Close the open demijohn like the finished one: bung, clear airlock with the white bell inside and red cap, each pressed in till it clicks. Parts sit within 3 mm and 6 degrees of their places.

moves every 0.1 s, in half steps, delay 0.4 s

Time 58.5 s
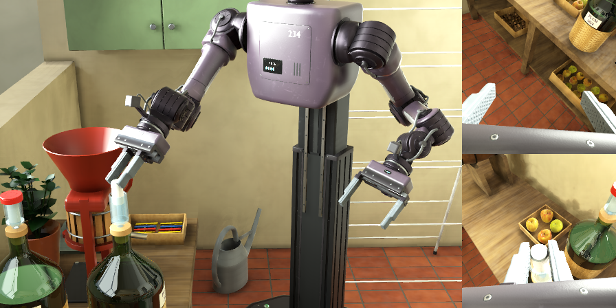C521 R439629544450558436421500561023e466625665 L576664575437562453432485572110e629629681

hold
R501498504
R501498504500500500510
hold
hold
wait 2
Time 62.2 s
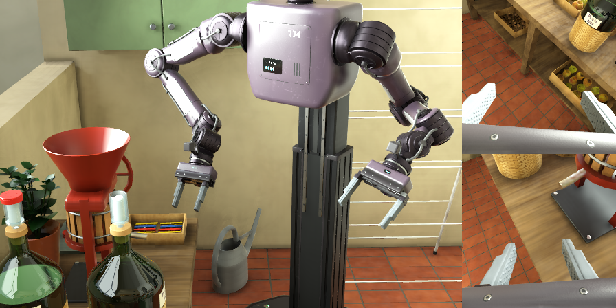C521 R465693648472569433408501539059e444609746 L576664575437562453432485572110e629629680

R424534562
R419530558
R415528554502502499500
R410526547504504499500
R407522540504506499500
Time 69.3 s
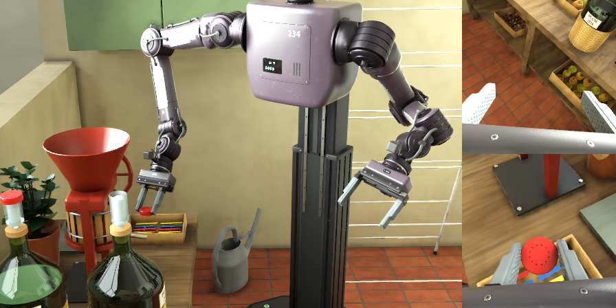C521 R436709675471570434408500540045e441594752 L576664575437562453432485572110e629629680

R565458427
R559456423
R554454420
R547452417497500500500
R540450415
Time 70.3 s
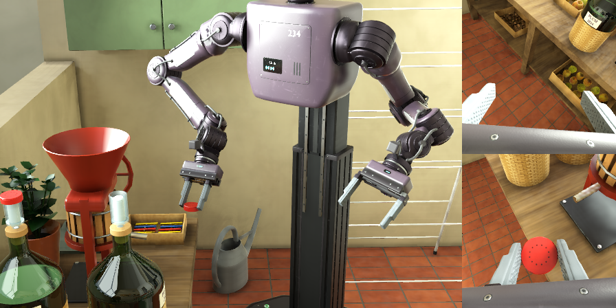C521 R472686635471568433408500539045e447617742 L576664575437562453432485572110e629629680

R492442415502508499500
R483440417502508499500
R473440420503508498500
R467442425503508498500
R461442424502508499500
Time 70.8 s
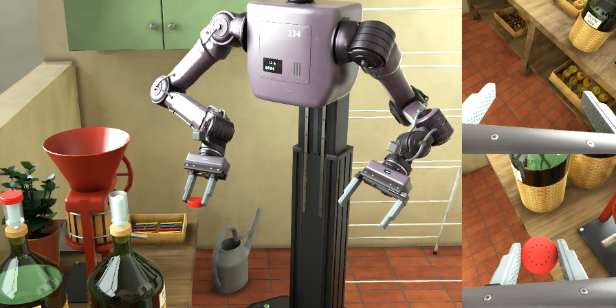C521 R476671610470570435409500542045e451630725 L576664575437562453432485572110e629629680

R457442425502508499500
R453442427503508498500
R452442428502508499500
R452442428502508499500
R452442428502508499500
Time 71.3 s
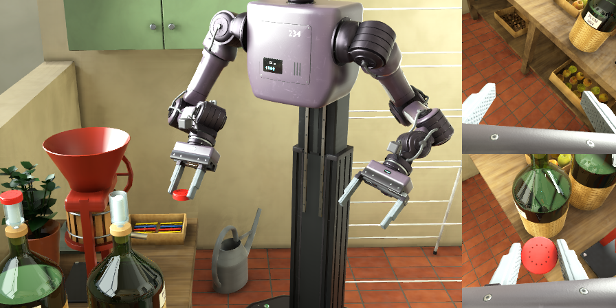C521 R468655588466572439413500549045e466642705 L576664575437562453432485572110e629629680

R453442427502508499500
R453442427502508499500
R452442428502508499500e500438416
R451446431502508499500e500434422
R459468441500506500500e497440441
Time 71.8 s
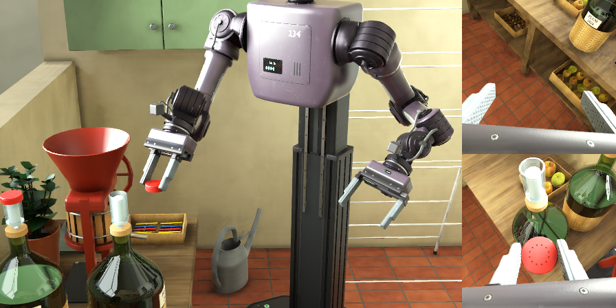C521 R454640566463574444417501556045e472638679 L576664575437562453432485572110e629629680

R467494455500504500500e498454461
R479516476498504501500e499478483
R491528495498502501500
R496520505
hold
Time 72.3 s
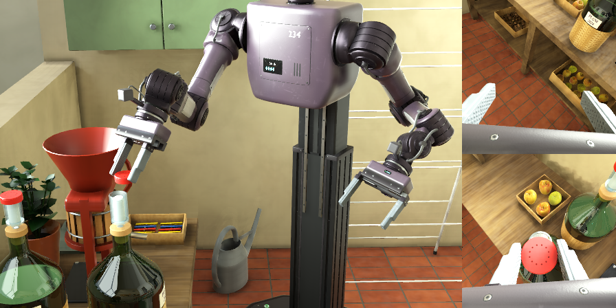C521 R442627546461577449421500561045e472622657 L576664575437562453432485572110e629629681

R498500504
R500500503
hold
hold
R498498504
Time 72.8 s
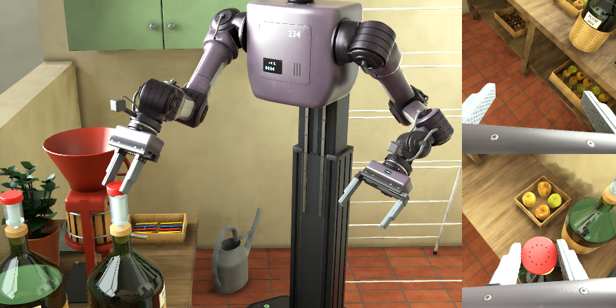C521 R439631543460576450422500563045e472620656 L576664575437562453432485572110e629629681

R496498505
hold
hold
hold
R499500506
R499502506
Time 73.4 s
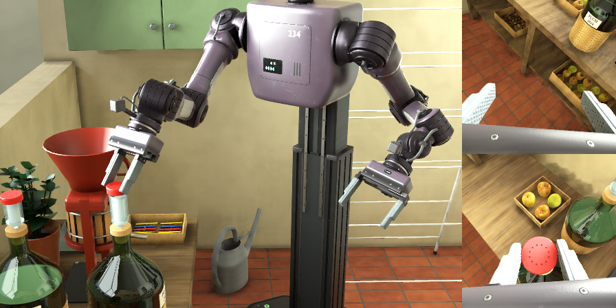C521 R439631543460576450422500563045e471620656 L576664575437562453432485572110e629629681

R499506506
R501508504
R500508503
R500508503
R500508503
R500510503
R500508503
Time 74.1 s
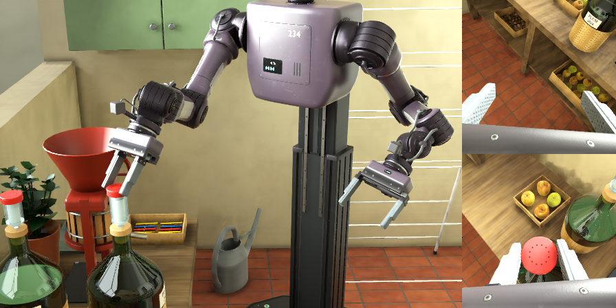C521 R439633544460576450422500563045e471621656 L576664575437562453432485572110e629629681

R501508504
R501512504
R498516504
R498520504
R498524504
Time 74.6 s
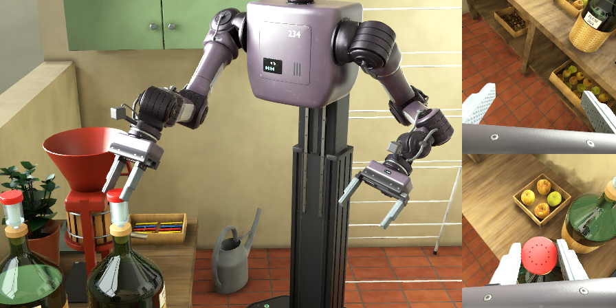C521 R439636543460576449422500563045e471621657 L576664575437562453432485572110e629629681

R499526506
hold
hold
R498528504504500499515
hold
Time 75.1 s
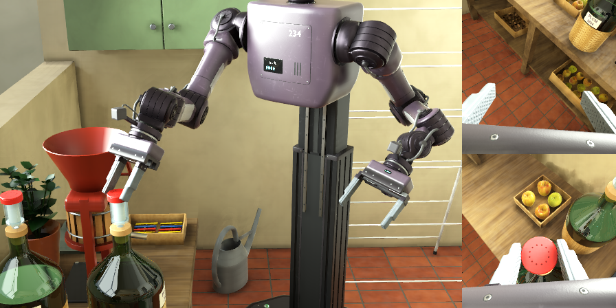C521 R439636543459575449422500563045e471622657 L576664575437562453432485572110e629629680

hold
R499530506
hold
hold
hold
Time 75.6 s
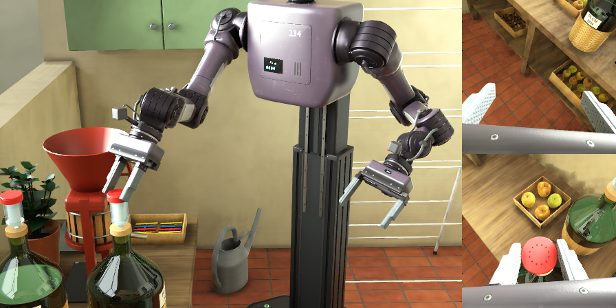C521 R439636543459575448422500563045e471622657 L576664575437562453432485572110e629629680

R502494506
hold
hold
hold
hold
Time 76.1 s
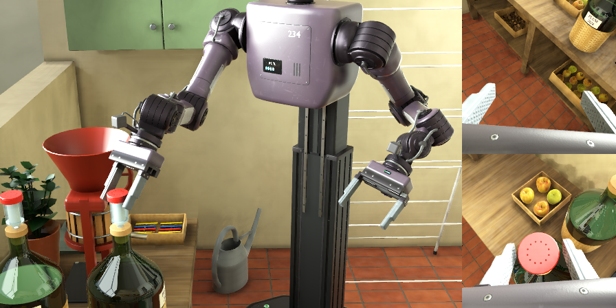C521 R439640543459576450422500563060e471623658 L576664575437562453432485572110e629629681

R508492514500500500521
R518486526
R530480542
R540474555
R544472560
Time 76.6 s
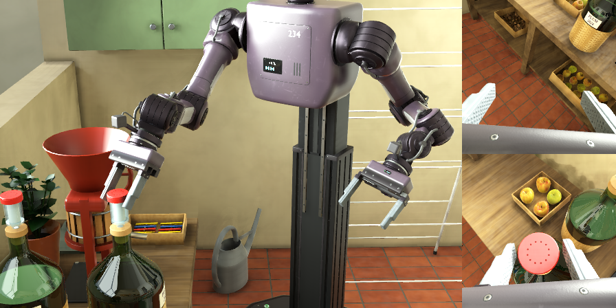C521 R439640544459576450422500563060e471622658 L576664575437562453432485572110e629629681

R541472556
R532478544
R521486530
R511494514
hold
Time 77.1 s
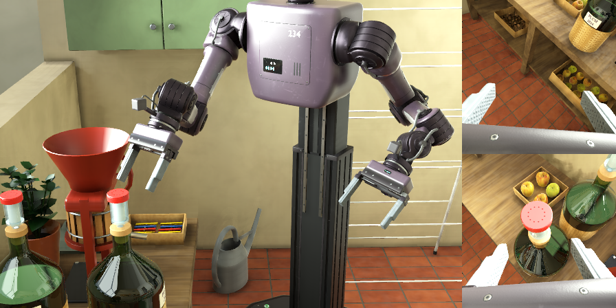C521 R449633556459576449422500562081e471629665 L576664575437562453432485572110e629629681

hold
hold
hold
hold
hold
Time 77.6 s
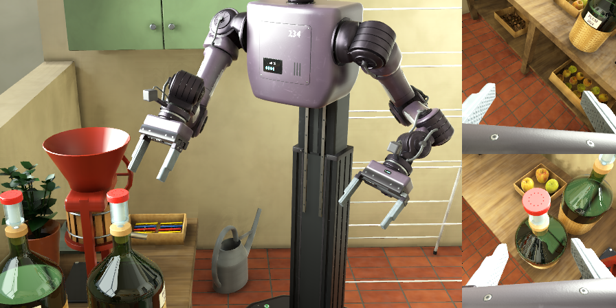C521 R453631561459576450422499563081e470631668 L576664575437562453432485572110e629629680

hold
hold
hold
hold
hold
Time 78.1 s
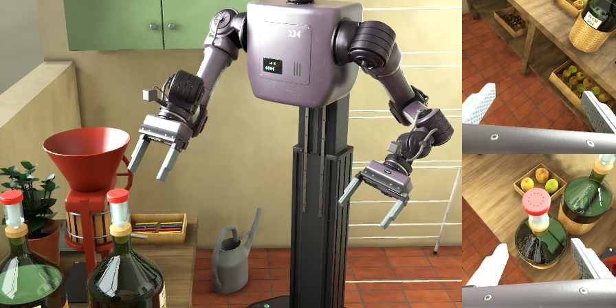C521 R453631561459576450422499563081e470631668 L576664575437562453432485572110e629629680

hold
hold
hold
hold
hold
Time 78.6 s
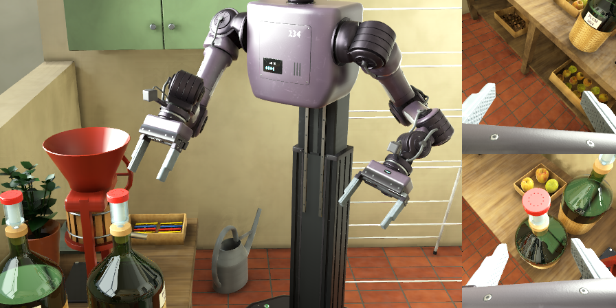C521 R453631561459576450422499563081e470631668 L576664575437562453432485572110e629629680

done
